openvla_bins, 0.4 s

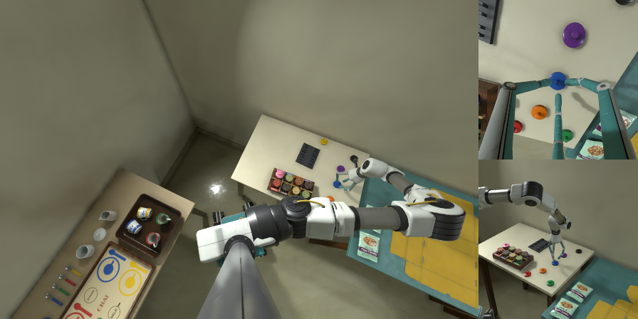R 631 144 1111, 0 36 93, 82 53 -21, 32, tips 0 -23 199, 19 12 199, -19 11 199. Base. Camera 1141, -1 -36 -93

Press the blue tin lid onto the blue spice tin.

127 134 143 128 129 128 25 128 134 128 126 126 128 132 126 128 128 128 128
